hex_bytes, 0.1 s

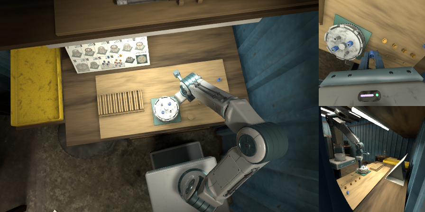R 125 993 237, 0 100 0, 77 0 64, 15. Base. Camera 1128, 0 98 19, 100 0 0

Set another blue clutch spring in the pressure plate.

89270C7E9806804772E53800800800
